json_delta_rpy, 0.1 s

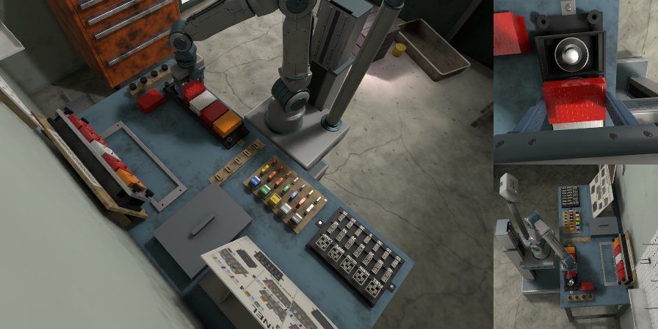R 312 -267 73, 0 0 -100, -100 -1 0, 83. Base. Camera 713 376 873, -36 -30 -88, -71 70 5

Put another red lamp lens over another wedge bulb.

{"arm": {"position": {"x": 0.5, "y": 0.0, "z": -2.1}, "grip": 0.64}}
